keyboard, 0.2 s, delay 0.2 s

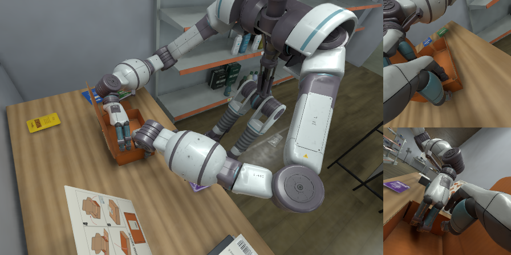R -175 681 507, 19 86 -47, 32 -51 -80, 34, tips 21 31 153, 30 86 154, 6 86 154. L -102 747 520, 4 100 -5, 59 -7 -81, 17, tips 21 -40 152, 30 -76 153, 7 -79 152. Base. Camera 1562, 10 73 68, 99 -14 0

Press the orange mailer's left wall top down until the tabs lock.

R> a6 r11 w28 e7 l2 z30 thumb 0 -6 0 index 0 6 0 middle 0 5 0 L> x4
